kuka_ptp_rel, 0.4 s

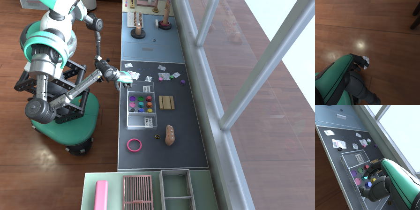R joints 27 74 5 127 88 -77 0, 455 -265 930, 0 0 -100, 79 61 0, 30, tips 16 24 124, 23 69 125, 6 70 125, -10 40 66, -21 39 60. L joints 46 42 -123 64 31 -25 -134, 247 353 313, 46 -25 -85, 64 -57 52, 92, tips 15 12 123, 22 -90 126, 4 -99 126, -13 -91 122, -31 -95 107. Torso joints 153. Base. Camera 514 -1077 1827, 11 62 -78, 99 0 14

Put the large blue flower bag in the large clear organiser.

R: PTP_REL {A1 0.02, A2 -0.01, A3 -0.04, A4 -0.05, A5 0.00, A6 0.01, A7 -0.04}
R: GRIP(30.7)
L: PTP_REL {A1 4.91, A2 11.89, A3 0.31, A4 12.66, A5 9.56, A6 -1.04, A7 1.92}
